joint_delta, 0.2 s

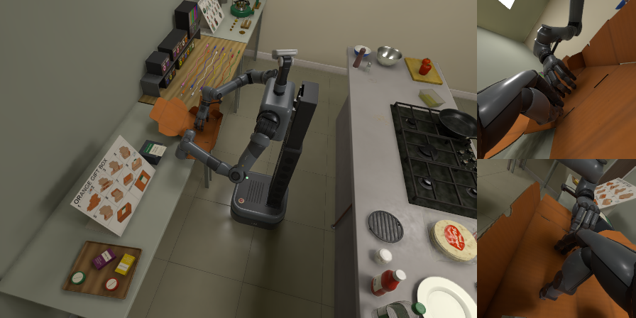R joints 39 49 -51 115 73 -59 -21, 493 -31 878, 2 1 -100, 16 99 1, 83, tips 17 -3 124, 28 97 125, 6 97 125, -17 97 121. L joints 14 33 -10 96 107 -71 -82, 529 102 884, 19 -63 -75, 6 77 -63, 0, tips 16 -40 122, 24 -51 125, 6 -50 125, -13 -52 121. Torso joints 659. Base. Camera 58 1212 2161, 9 -62 -78, -97 -22 7

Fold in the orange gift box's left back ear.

R504493489488498492500502t499500500i500500500m500504501r500500500 L458533542509551452529500t501498500i500503499m500500500r500500500
